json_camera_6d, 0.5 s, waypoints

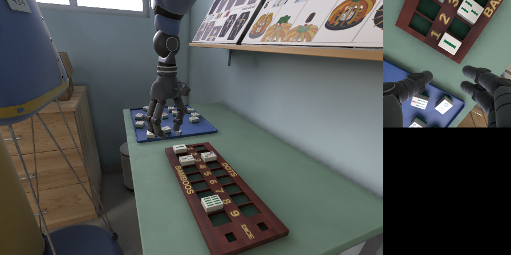R -78 5 651, -3 91 40, -67 28 -69, 51, tips 0 -37 177, 15 36 178, -15 36 178. Camera 1141, 3 -92 -40
{"arm": {"position": [-0.078, 0.005, 0.651], "rotation": [0.742, 0.292, -0.603, -0.669, 0.281, -0.688], "gripper": 0.051, "thumb": [0.000, -0.037, 0.177], "index": [0.015, 0.036, 0.178], "middle": [-0.015, 0.036, 0.178]}}

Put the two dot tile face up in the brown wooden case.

{"arm": {"position": [-0.127, -0.015, 0.693], "rotation": [0.986, 0.094, -0.136, -0.162, 0.393, -0.905], "gripper": 0.051, "thumb": [0.000, -0.037, 0.177], "index": [0.015, 0.036, 0.178], "middle": [-0.015, 0.036, 0.178]}}
